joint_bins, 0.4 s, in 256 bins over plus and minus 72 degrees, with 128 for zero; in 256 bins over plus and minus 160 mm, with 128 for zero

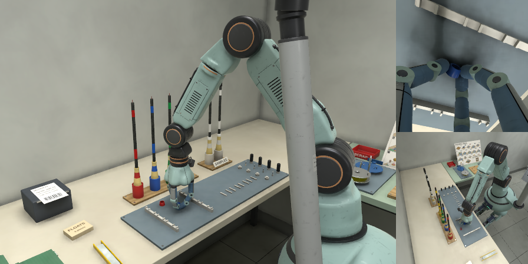R joints -18 22 119 -7 28 -147, 374 127 16, 0 0 -100, -99 16 0, 11, tips 0 -28 146, 6 2 147, -6 3 147. Torso joints 161. Base. Camera -342 762 603, 67 -67 -33, -71 -71 1

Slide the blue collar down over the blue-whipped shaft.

127 124 128 127 131 129 0 128 128 128 128 128 128 129 127 128 128 128 128 128
